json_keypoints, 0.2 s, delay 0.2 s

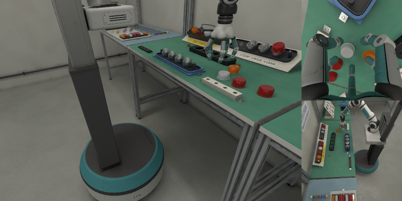R 508 -278 896, -1 0 -100, 96 -29 -1, 73, tips 0 -44 147, 42 -14 146, 26 36 146, -26 36 146, -42 -14 146. Base. Camera -92 -882 1167, 31 79 -53, 92 -40 -6
{"arm": {"points": [509.0, -278.9, 1015.6, 463.9, -264.9, 895.9, 552.8, -291.7, 895.3], "thumb": [0.0, -44.2, 146.6], "index": [42.2, -13.9, 146.4], "middle": [26.3, 36.1, 146.0], "ring": [-25.7, 36.4, 146.1], "little": [-41.9, -13.9, 146.0]}, "base": [0.0, 0.0, 0.000]}

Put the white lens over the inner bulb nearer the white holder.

{"arm": {"points": [518.4, -319.8, 975.6, 472.1, -313.7, 855.7, 564.2, -326.6, 855.5], "thumb": [0.0, -44.3, 146.6], "index": [42.4, -13.8, 146.3], "middle": [26.3, 36.3, 146.0], "ring": [-25.8, 36.4, 146.0], "little": [-42.0, -14.0, 145.9]}, "base": [-0.1, 0.0, 0.000]}
